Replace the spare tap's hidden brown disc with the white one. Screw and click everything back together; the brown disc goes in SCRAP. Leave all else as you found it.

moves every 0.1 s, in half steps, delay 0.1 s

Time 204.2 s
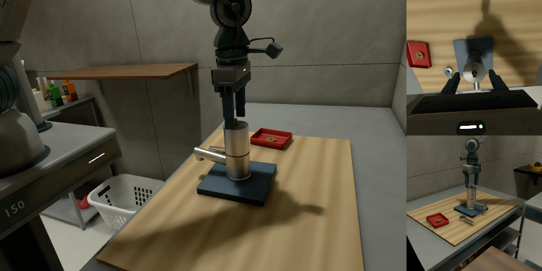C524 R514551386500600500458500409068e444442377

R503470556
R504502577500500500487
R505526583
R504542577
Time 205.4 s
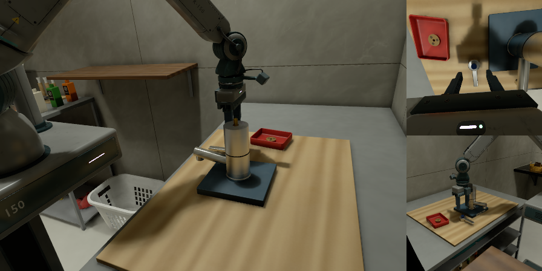C524 R516575420500600500458500409055e456456396

R499514498
hold
hold
hold
hold
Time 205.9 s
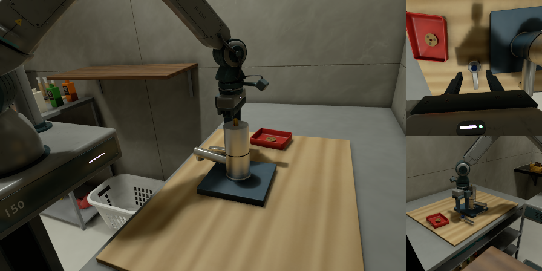C524 R516578420500600500458500409055e457458397

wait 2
R500512500
R500528500
R500542500
R500550500
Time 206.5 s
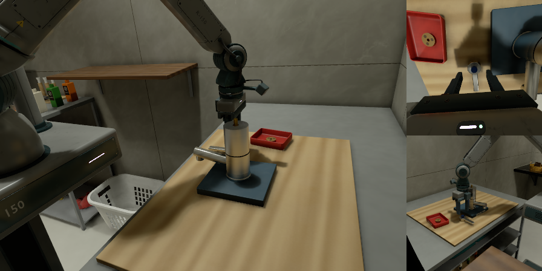C524 R516581420500600500458500409055e459459397

R500546500
R500540500
R500528500
R500518500
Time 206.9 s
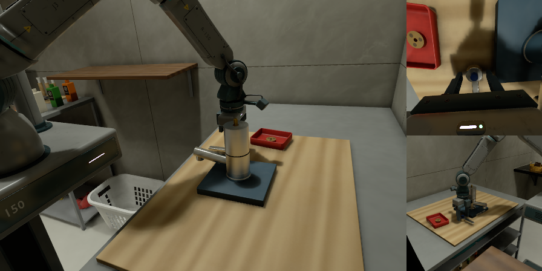C524 R516591420500600500458500409055e463465399

R499510498
hold
hold
R500498500500500500460
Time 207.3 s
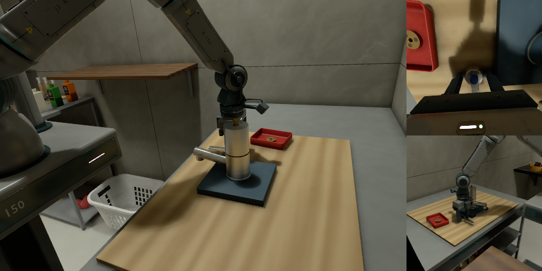C524 R516593420500600500458500409055e464467399

R500498500500500500460
R500500500500500500460
hold
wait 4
R500482500
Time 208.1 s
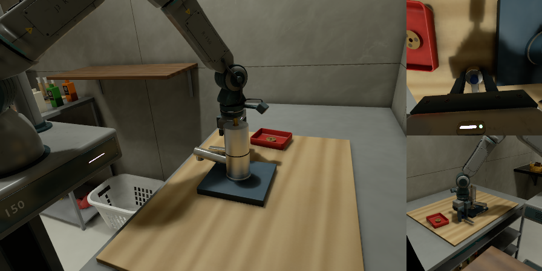C524 R516593420500600500458500409039e464467399

R500464500
R500438500
R499418498
R497406488
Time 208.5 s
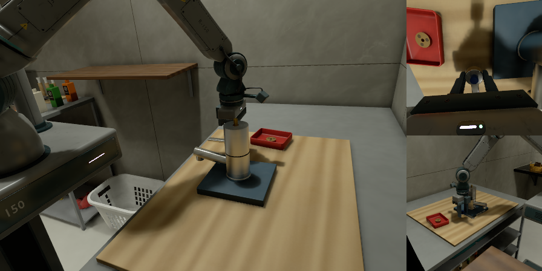C524 R516586420501600500458500409039e461462398

R497400476
R498400462
R498406450
R497416444
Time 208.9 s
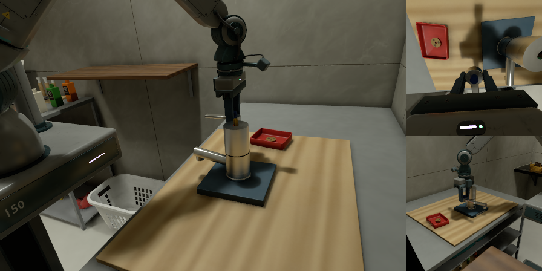C524 R516562414501600500458500409039e452450392

R497430441
R498450445
R497468453
R498482454
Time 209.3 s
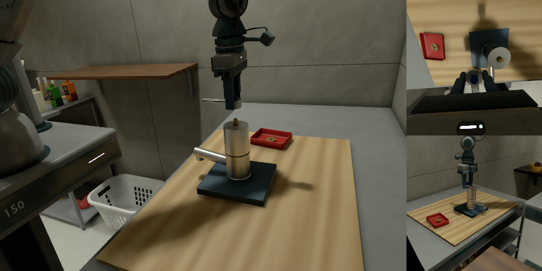C524 R515549402501600500458500409039e444442384

R497488453
R497494448
R497500448
R498502454
